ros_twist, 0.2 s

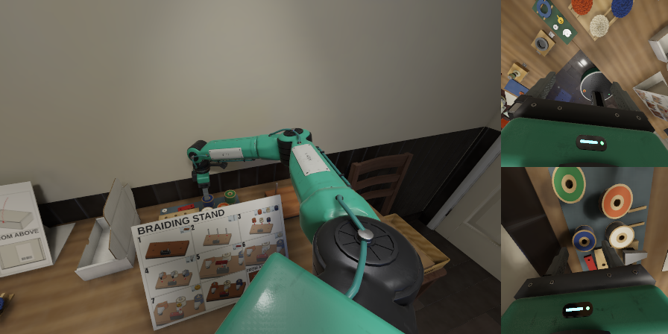R 656 -473 89, -1 0 -100, -77 64 1, 66. L 623 337 376, 0 0 -100, 0 -100 0, 110. Base. Head -53 35. Camera 109 -71 683, 49 -66 -58, -80 -60 0

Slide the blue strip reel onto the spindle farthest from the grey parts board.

right_twist: {linear: {x: -0.002, y: 0.000, z: -0.113}, angular: {x: -0.01, y: -0.05, z: 0.00}}
right_gripper: {position: 0.066}
left_twist: {linear: {x: 0.000, y: 0.000, z: 0.000}, angular: {x: 0.00, y: 0.00, z: 0.00}}
left_gripper: {position: 0.110}
cmd_vel: {linear: {x: 0.000, y: 0.000}, angular: {z: 0.00}}
head: {pan: 0.00, tilt: 0.00}
